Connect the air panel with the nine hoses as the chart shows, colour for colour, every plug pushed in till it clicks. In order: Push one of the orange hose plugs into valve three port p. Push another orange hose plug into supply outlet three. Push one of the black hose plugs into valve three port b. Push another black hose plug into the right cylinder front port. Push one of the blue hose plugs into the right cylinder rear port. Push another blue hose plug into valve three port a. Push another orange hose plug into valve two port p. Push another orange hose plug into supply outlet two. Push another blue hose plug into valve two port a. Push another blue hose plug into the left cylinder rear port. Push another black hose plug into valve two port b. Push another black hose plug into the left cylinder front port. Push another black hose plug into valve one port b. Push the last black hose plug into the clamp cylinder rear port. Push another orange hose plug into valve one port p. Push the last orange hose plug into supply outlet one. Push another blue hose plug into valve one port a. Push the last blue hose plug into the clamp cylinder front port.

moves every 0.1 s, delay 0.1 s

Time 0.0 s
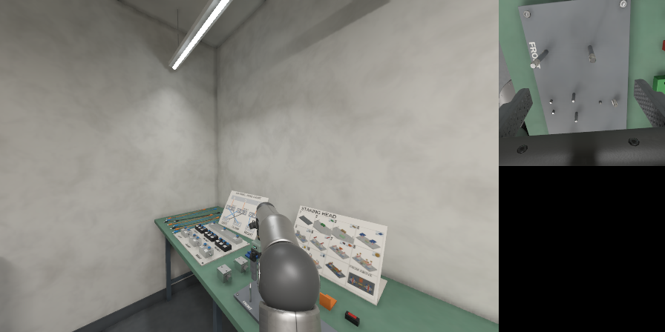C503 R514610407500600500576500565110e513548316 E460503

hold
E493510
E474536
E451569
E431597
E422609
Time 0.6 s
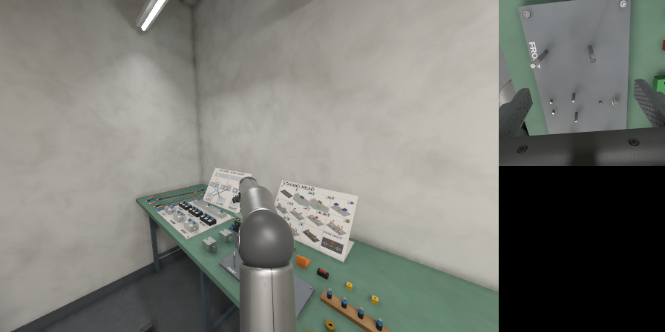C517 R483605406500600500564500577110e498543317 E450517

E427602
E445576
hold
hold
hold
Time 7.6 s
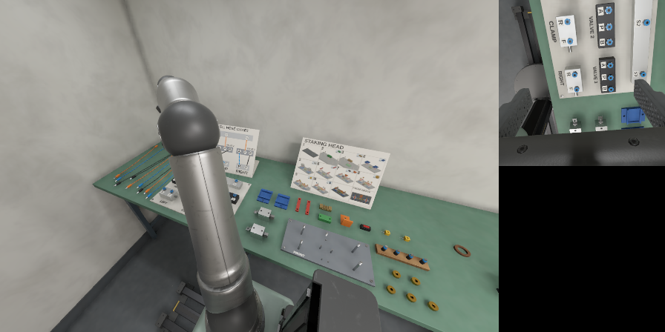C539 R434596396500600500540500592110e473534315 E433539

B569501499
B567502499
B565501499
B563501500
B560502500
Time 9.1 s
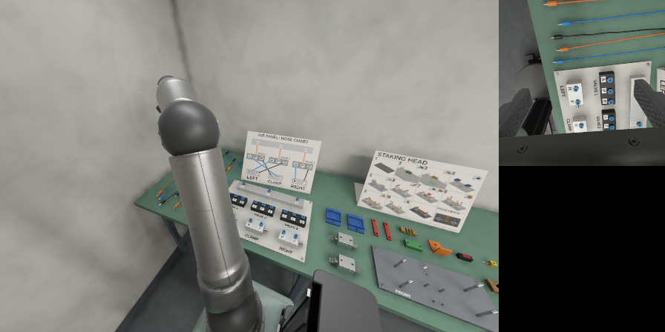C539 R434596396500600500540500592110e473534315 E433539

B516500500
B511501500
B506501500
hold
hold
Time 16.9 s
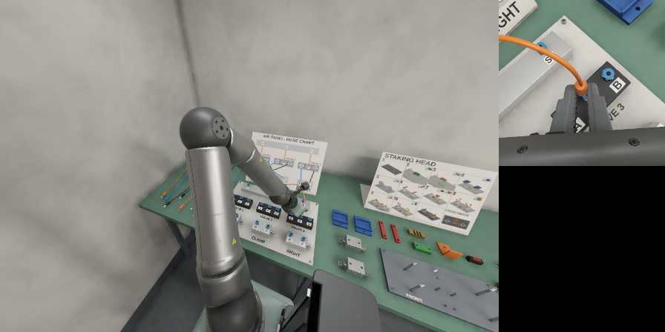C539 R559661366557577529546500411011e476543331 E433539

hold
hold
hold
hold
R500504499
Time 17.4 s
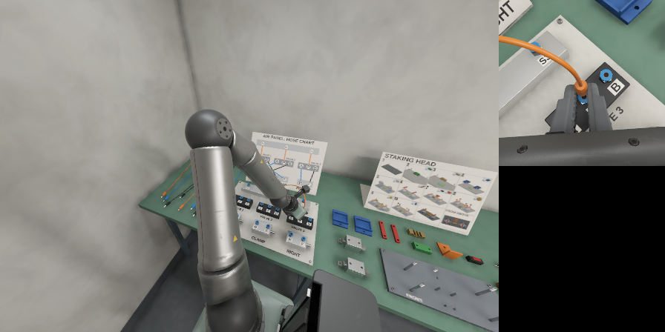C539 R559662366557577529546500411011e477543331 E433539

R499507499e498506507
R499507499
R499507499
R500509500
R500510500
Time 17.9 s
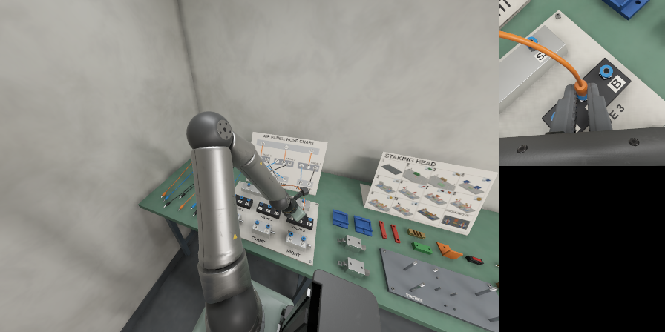C539 R559666366557577529546500411011e476547335 E433539

R500506500
hold
hold
hold
R500507500
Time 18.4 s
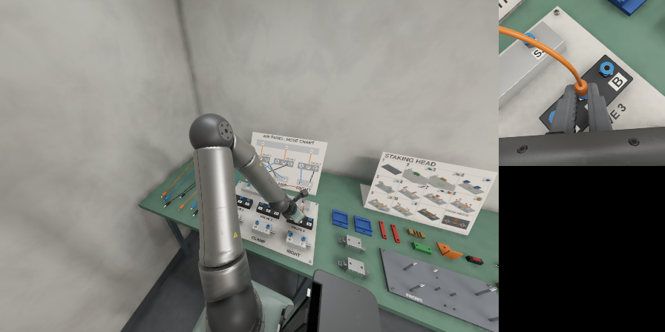C539 R559668366557577529546500411011e476548337 E433539

R500511500
R500513500
R500516500499499501500
hold
hold
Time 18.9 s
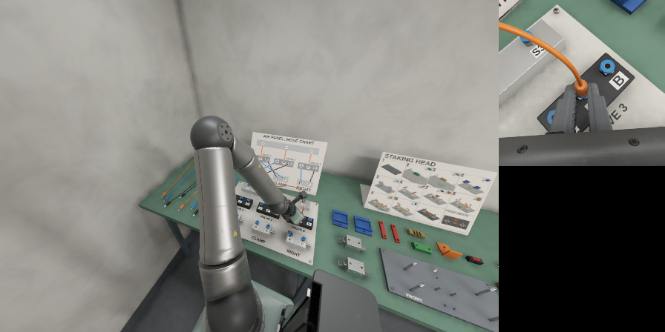C539 R559670366559575531546501411011e476550340 E433539

R499507500
R499502500
R500500500
R500499500
hold
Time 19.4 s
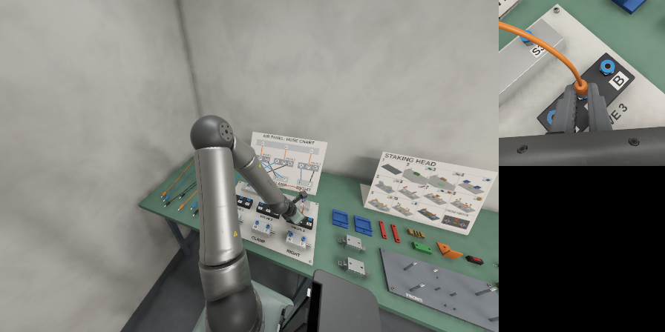C539 R559669366557576530546500411011e477549338 E433539

hold
R499500500500500500513
hold
hold
R500501500
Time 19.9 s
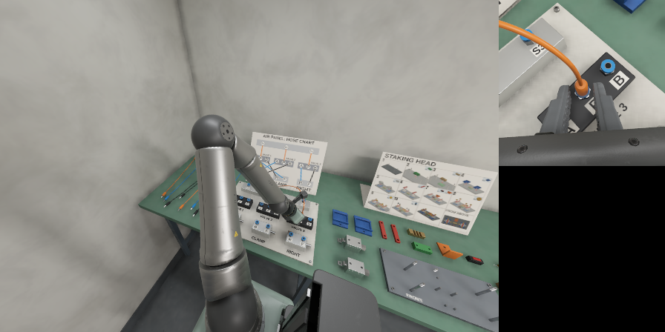C539 R559669366557576530546500411024e477549338 E433539

hold
hold
hold
hold
R495491498499501501500
R489480497498503503503
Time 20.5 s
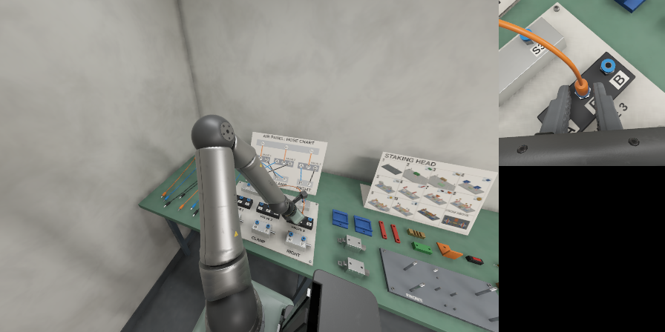C539 R558668365557577529546500411024e476547336 E433539

R483471499496509509500
R480466504494514516504
R480465510493518521500
R481467515493520523504
R483469520495520524500
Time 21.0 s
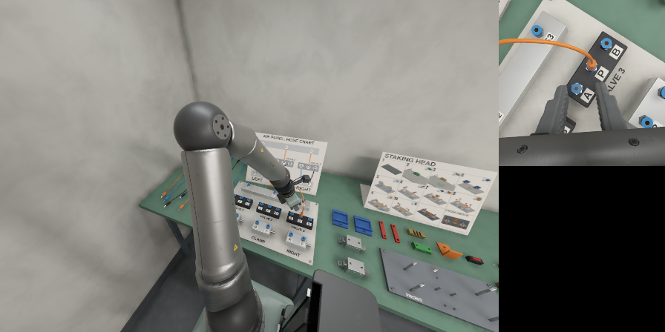C539 R548650369535593507520500402033e479535318 E433539

R484470523497521524504
R485470526499522523500
R486471529501523521504
R488472532503525516500
R488474537503527511504
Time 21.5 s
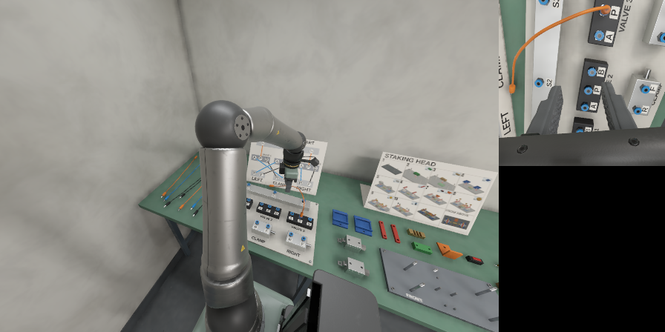C539 R540634384497600501476500403041e486536322 E433539

R485479542502528506500
R483486546501528502500
R478495548500527500500
R476504547500526500500
R477515542501522500500
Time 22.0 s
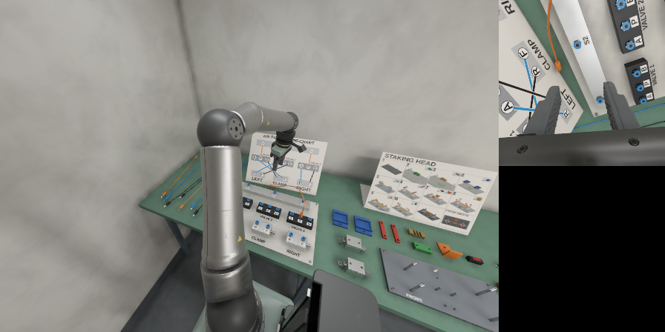C539 R529628409494600505431499428045e481546336 E433539

R481523534501518500500
R489524520500512500500
R496520508500506500500
R499511502
hold
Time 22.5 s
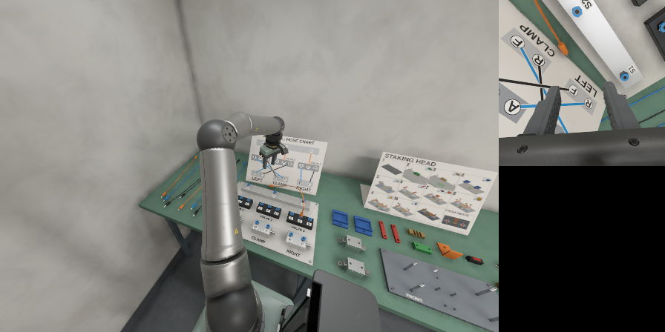C539 R523638419495600506418500443045e477554344 E433539

hold
hold
R502503501502498501474
R504507501503497502500
R507512501504495503500
R508518502506493504500
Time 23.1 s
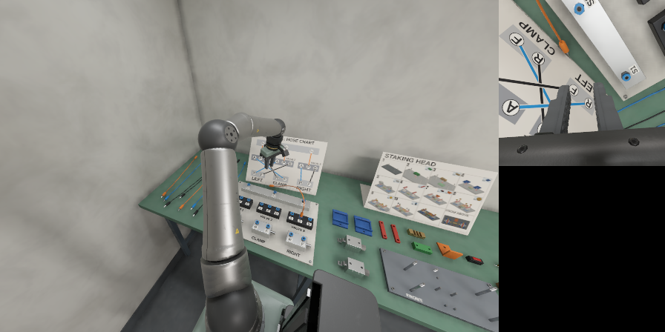C539 R524640420493599509420500440019e480554344 E433539

R511524503507492505500
R512528503507491506500
R512532504506491506500
R510534504505492506500
R507534504504495504500
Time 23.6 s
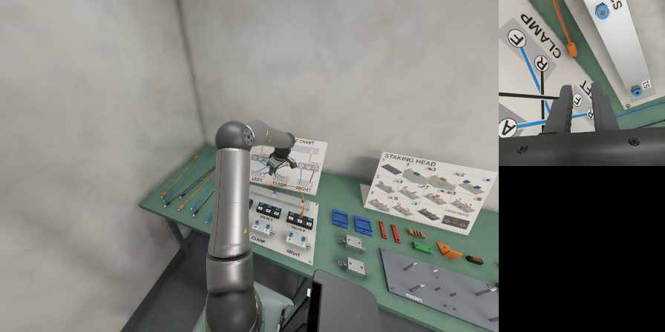C539 R530656421480596519431500428019e492559348 E433539

R504534503503497502500
R500531503
R497528503
R497523503
R497518502
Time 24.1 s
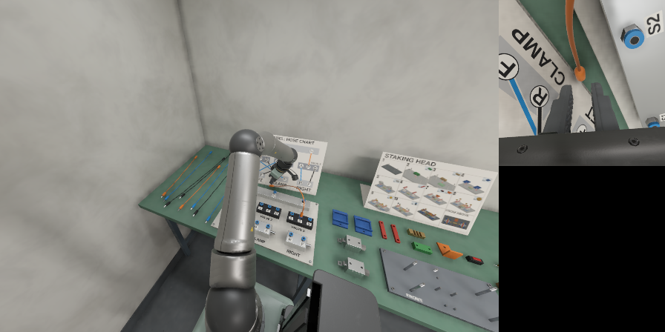C539 R531673423476595521434500425019e496567354 E433539

R498512502
R499508501
R500504501
hold
R500501500500500501481
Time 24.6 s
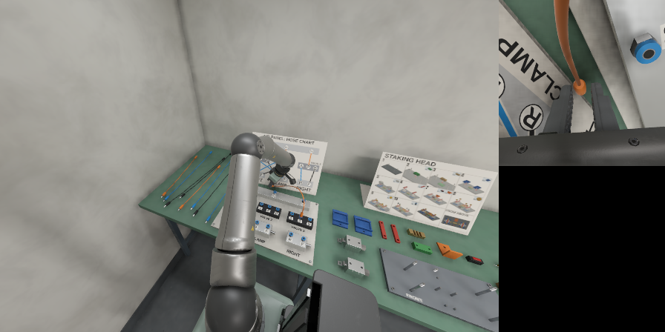C539 R530678424477595521434500425019e497570355 E433539

hold
hold
hold
hold
hold
R500492500500499499500
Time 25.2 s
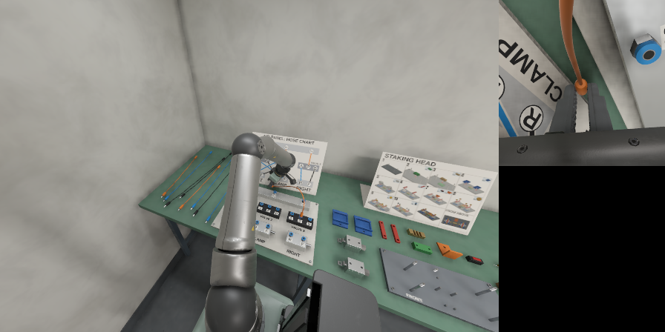C539 R530678424476595521434500425011e497570355 E433539

R501481498499499498500
R506467493495496493500
R512460488490492488500
R517459482487490484500
R523463476486489481500
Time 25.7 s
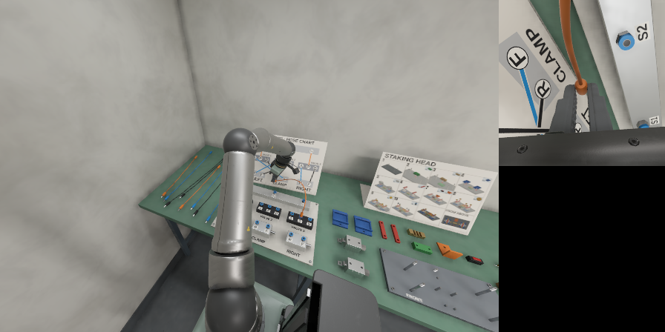C539 R535661419490599507442500418011e489563351 E433539

R527468473487489479500
R530475471487489479500
R533484469488488478500
R536492467489488477500
R536502466490488477500
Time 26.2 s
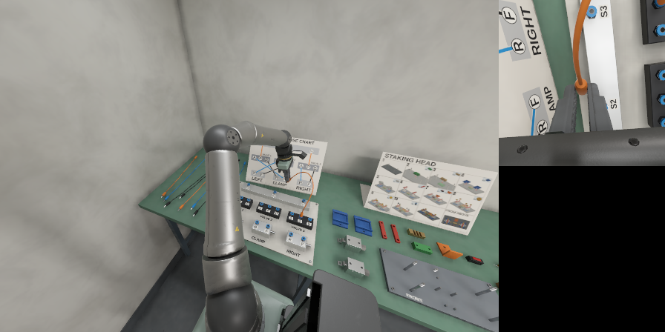C539 R552649402531594487462500408011e477560348 E433539

R536511469492488477500
R531520476494490480500
R524526483495492484500
R516524491497495490500
R509518496499498495500
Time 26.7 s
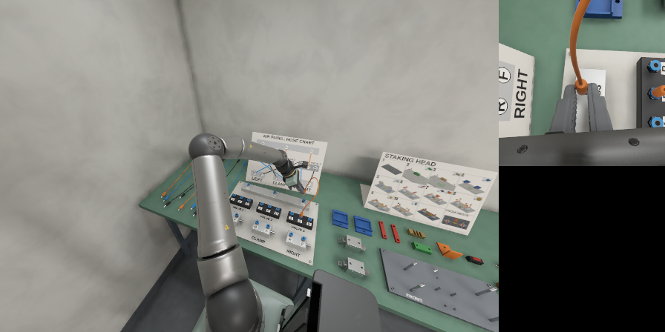C539 R567659391562577486478500402011e466570353 E433539

R504510498
hold
hold
hold
R500503500
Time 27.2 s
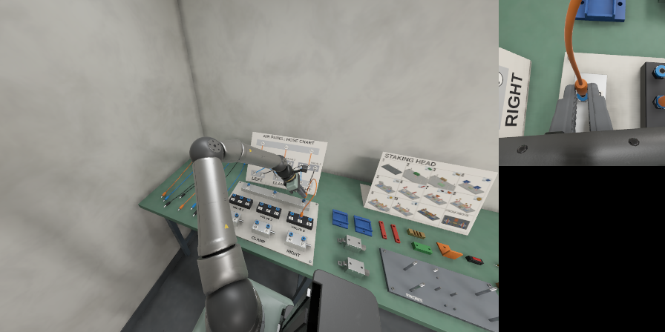C539 R568661390563576486478500402011e466572354 E433539

R500506500
R500507500
R500507500
R500508500
R500509500
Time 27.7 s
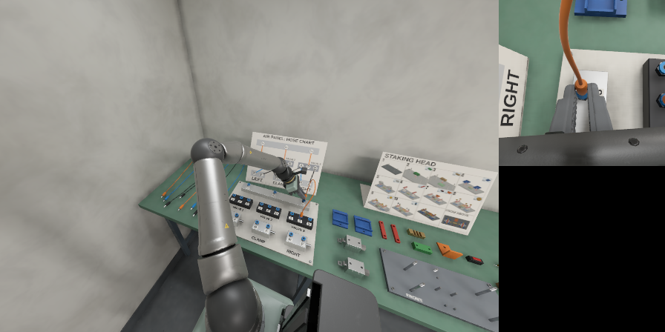C539 R568665390563576486478500402011e466574355 E433539

R500510500
R500514500
R500517500
R500519500
R500519500
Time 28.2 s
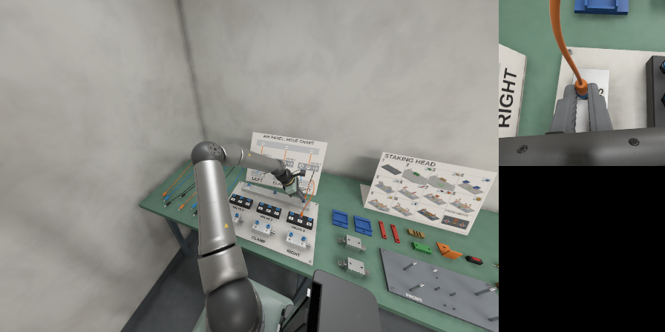C539 R569668391565575486478501402012e465578358 E433539

hold
hold
hold
R499508500
R500502500
R500500500
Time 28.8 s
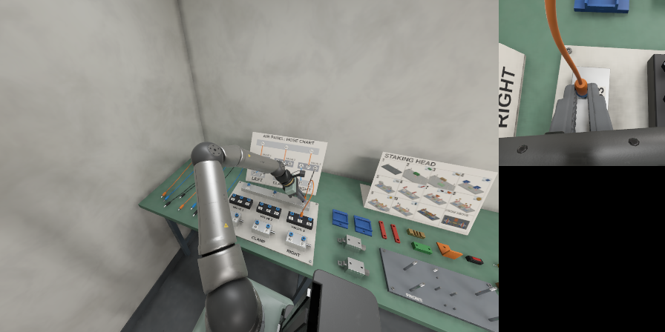C539 R568668391564575486478500402011e466577357 E433539

R500499500
hold
hold
R500500500500500500513
hold
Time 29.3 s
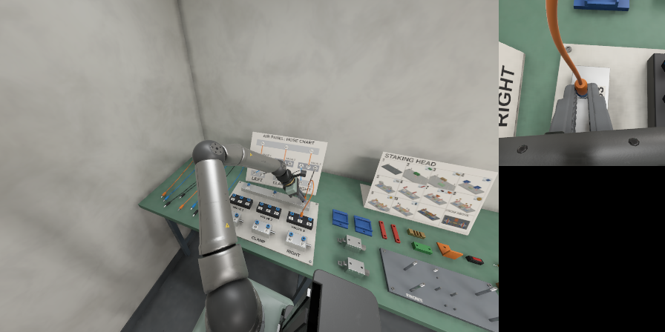C539 R568668390563576486478500402024e467576357 E433539

hold
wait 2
R492494501500499501500
R482486502500498502500
R467481505501495506500
R453481507502490511500
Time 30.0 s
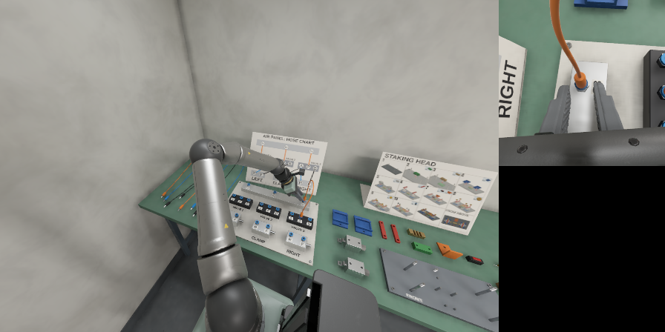C539 R563664391561578488481500402024e463569352 E433539

R444485506502487515500
R441489506501486517503
R441492506499485518500
R440494506499483519500
R441495505498483520500
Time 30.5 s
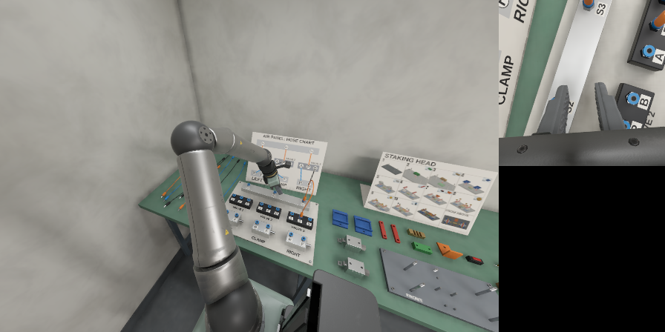C539 R531657395536593502508500400027e467547334 E433539

R442495504496482520500
R443496503494482520500
R444495502493482520504
R444494501492482520500
R444493500490482520500
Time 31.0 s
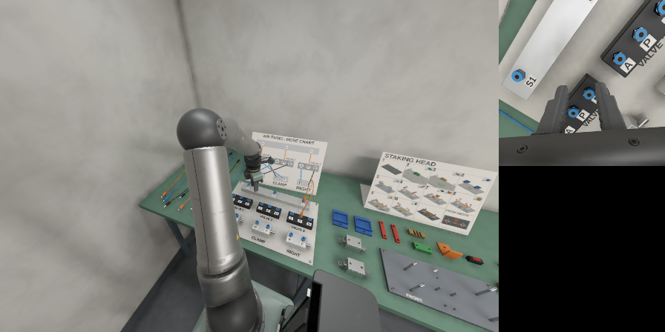C539 R499654396499600499541500409031e475542329 E433539

R445493499489482519500
R445493497488482518500
R445493495486482517500
R446496492485482515503
R445502489485483514500
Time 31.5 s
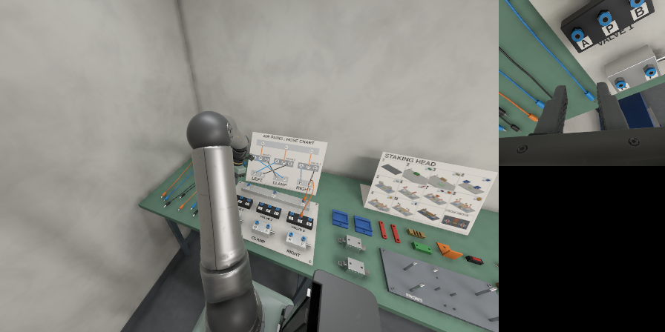C539 R468650394471591471570499429031e475548337 E433539

R445508486485484513500
R448515485485485511500
R451520484486485509500
R458525484488487508500
R467529485490490506500
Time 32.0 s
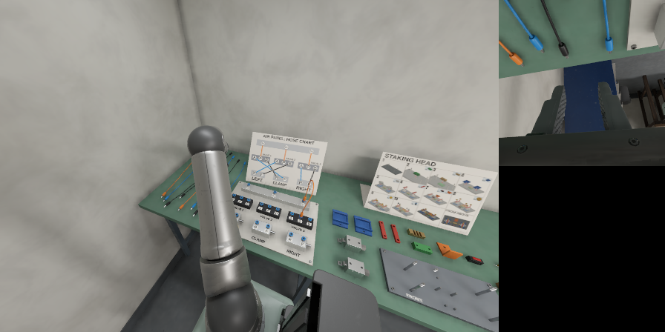C539 R439657386468572438589500454034e467565350 E433539

R481525488493494503500
R491518492
R497510497499500501500
hold
hold
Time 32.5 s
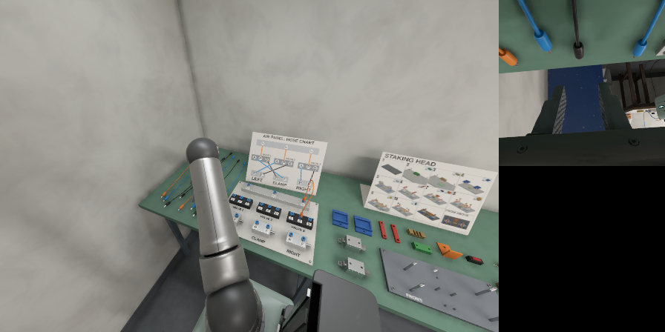C539 R431667382470564429592500461034e464573354 E433539

hold
R500504500500500500495
R500510499500501500491
R499516497
R498520495500501500500
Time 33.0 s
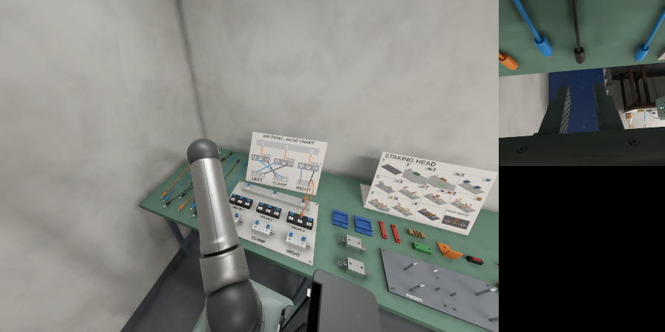C539 R431670382469564430592500460025e463575355 E433539

R497521494
R497518493
R497514494
R498508496
R500504498
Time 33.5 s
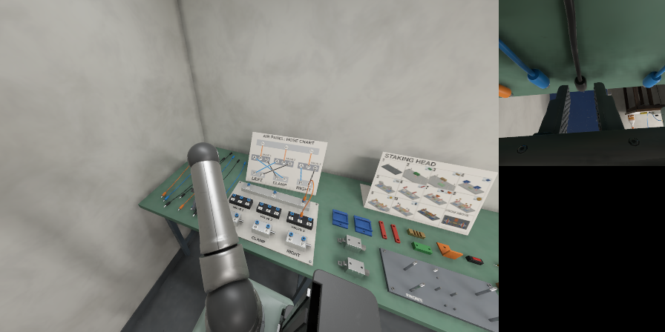C539 R430680378469564430592500460025e462579356 E433539

hold
R500500500
R500499500500501500475
hold
hold
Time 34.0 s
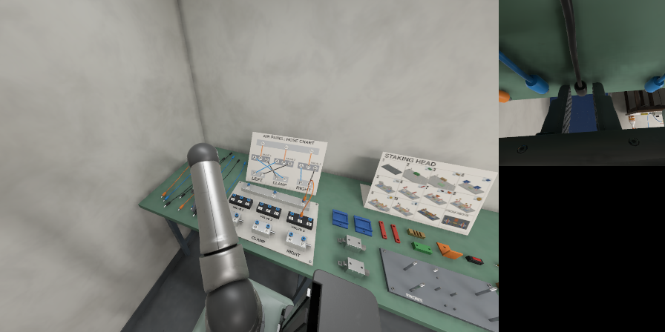C539 R430680378468564430591500459012e462579356 E433539

hold
hold
hold
R502491500500499500500
R506481500
R517470499500496500500
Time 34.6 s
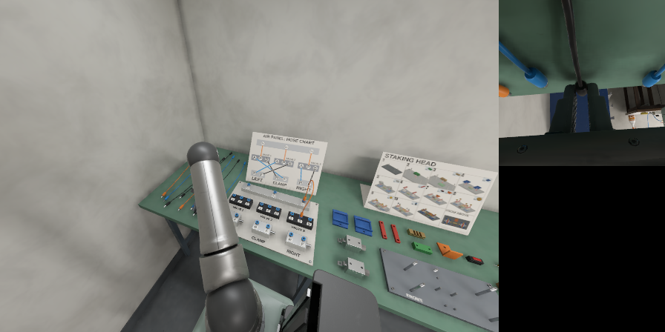C539 R431676378469564430591500460011e463576355 E433539

R528463497500493500500
R537461496500491500500
R543463495500490500500
R547467495499489499500
R549470494499488499500
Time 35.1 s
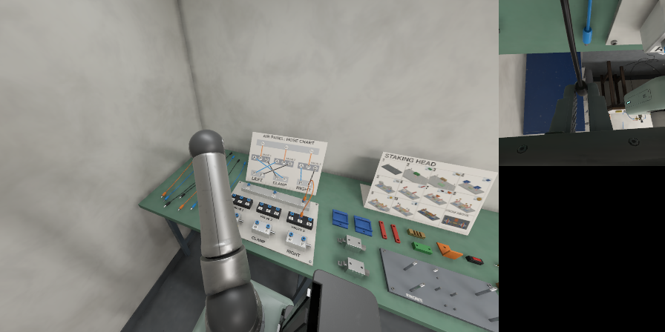C539 R452656376481565426597500476011e470562348 E433539

R551474493499487500500
R553476493500486500500
R554480492500486500500
R554484490499485499500
R555489489499485499500
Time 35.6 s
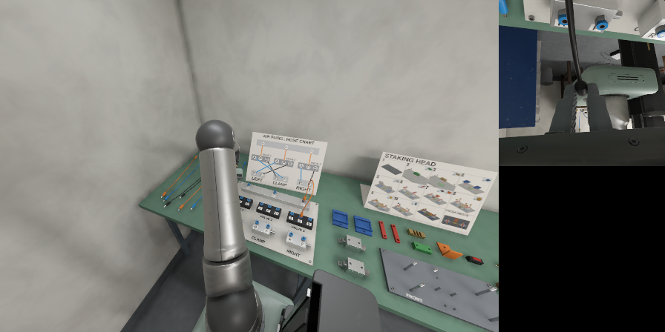C539 R481644371501564423600500501011e478553342 E433539

R556493488500485500500
R556499486500484500500
R555504485500484499500e515491492
R554510485502485500500
R552514486506485502500
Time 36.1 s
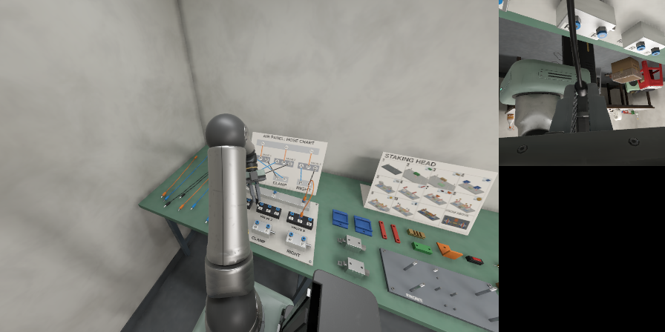C539 R512644363522565427595500530011e486548337 E433539

R546516488514486505500
R541517491521488509500
R537517493524489512500
R533515495525490513500
R530513497526492515500
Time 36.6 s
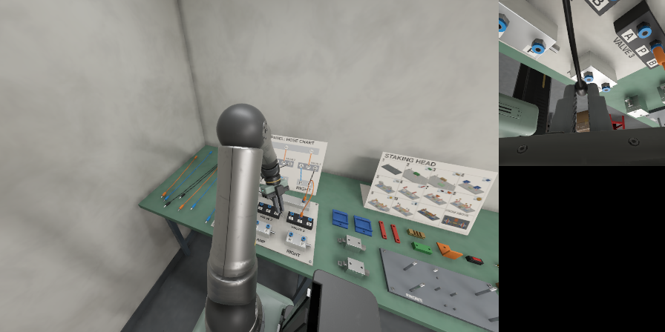C539 R535653358522590462586501551011e497536321 E433539

R529511498526492516500
R529507500524492516500
R527504501523493517500
R528502501522493517500
R529499501522493518500e537506484
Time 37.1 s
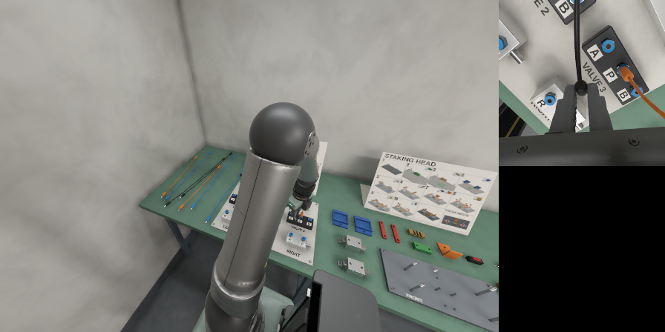C539 R551657357493599508578501563011e515533306 E433539

R531498503522493519500
R534497505522493519500
R533501506520494518500
R528508507517494516500e551531500
R517513507512495512500
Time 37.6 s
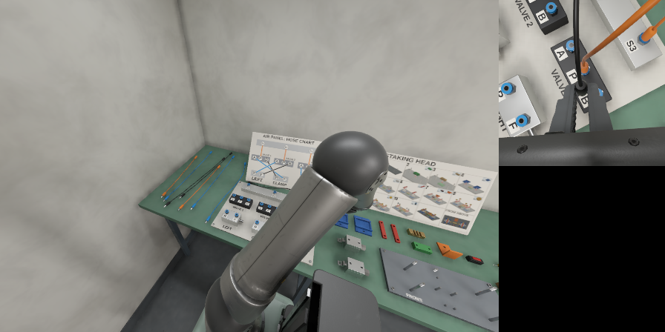C539 R568658360458581540569500572011e541544301 E433539

R506515506506498506500
R499511503502499502500
hold
R500500500500500500500
R500500500
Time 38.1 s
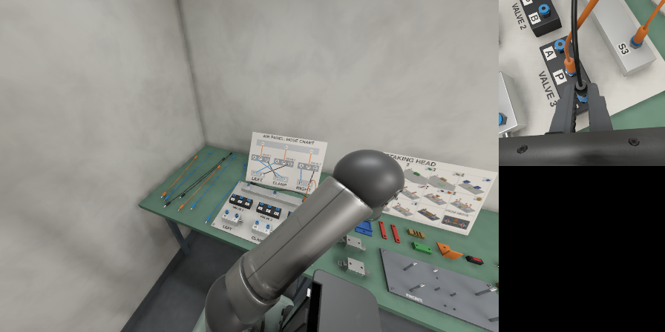C539 R570662362452576544568500574011e548550302 E433539

hold
R499502500
R500506501
R500507501
R500507500
R500507500
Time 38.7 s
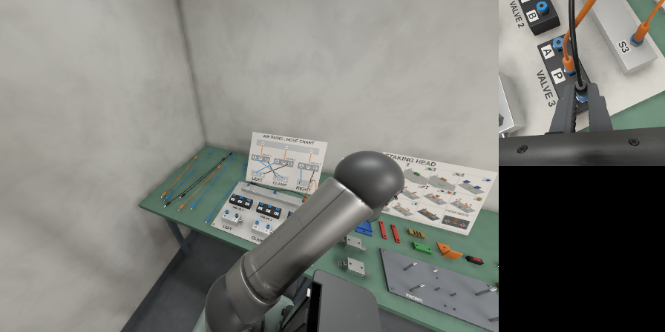C539 R570664362452576544568500574011e549551303 E433539

R500509500
R500510500
R500512500
R500514500
R500516500
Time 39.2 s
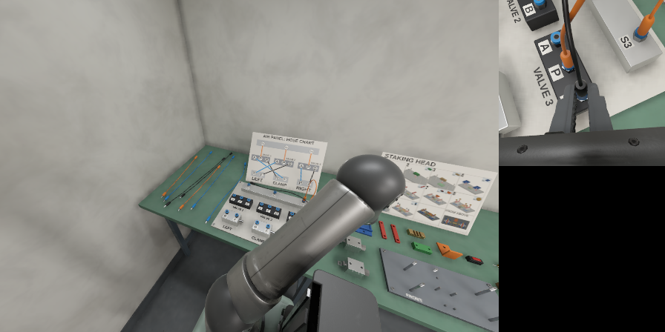C539 R570668362451575544567500574011e552554304 E433539

R500516500
R500513500
hold
hold
R500507500
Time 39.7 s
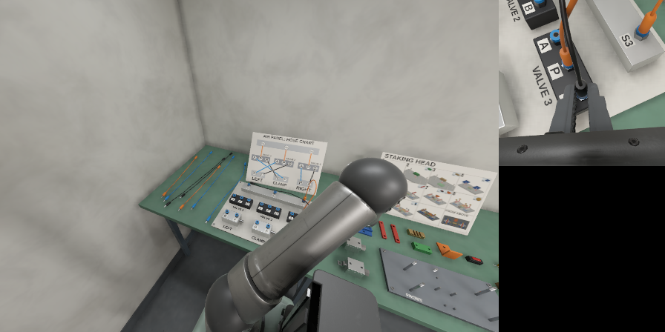C539 R570669362451574545567500574011e553555304 E433539

R500502500
R500500500
R500499500
hold
hold
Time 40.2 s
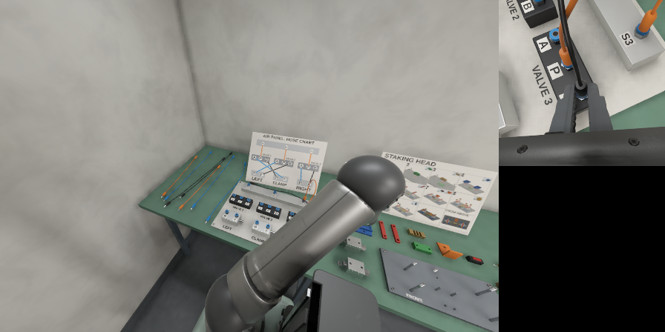C539 R570669362452576544568500574011e551554304 E433539

R500499500500500500513
R500500500
hold
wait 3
R503491497499500499500
R504481493498501498500
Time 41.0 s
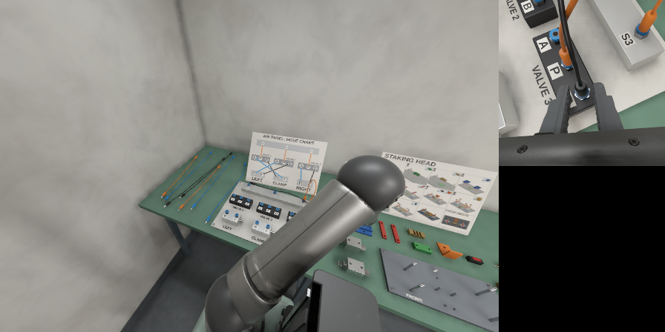C539 R570669361452576544568500574024e550553303 E433539

R498472489495502494500
R490470487490504490500
R477481490484505485500
R468495493480506481500
R466501496478507480500
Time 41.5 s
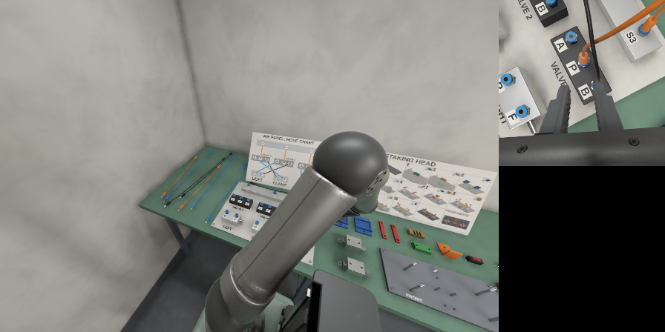C539 R564657356471591530573500569024e526536303 E433539

R468501497477507481503e453487511
R470500499477507482500e464493511
R472498500478507483500e468498517
R468496505483513488500
R461495511490521493500
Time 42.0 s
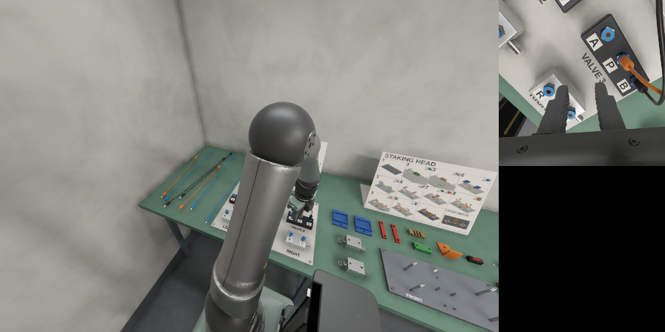C539 R546656355505599491582501557027e505532310 E433539

R460494515496527497500
R464494520499530500503
R469493523500531501500
R473493524500532501500
R476492525500532500500
